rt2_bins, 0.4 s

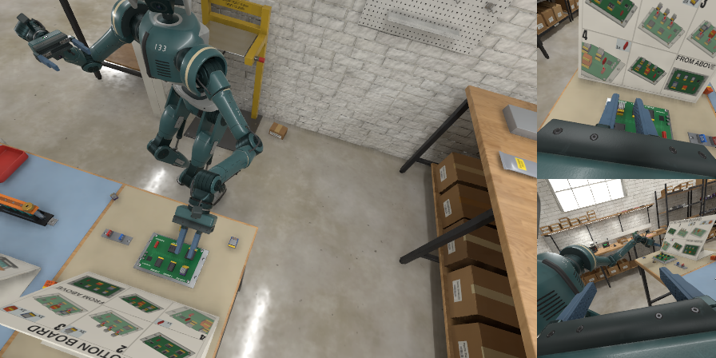R 369 -96 277, -15 99 -7, 99 15 -4, 110. L 526 642 121, 77 33 -55, 40 -92 1, 27. Base. Camera 618 903 888, -49 -27 -83, -64 75 13

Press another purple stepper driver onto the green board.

0 128 128 128 128 128 128 0 128 128 128 128 128 128 193 135 141 141
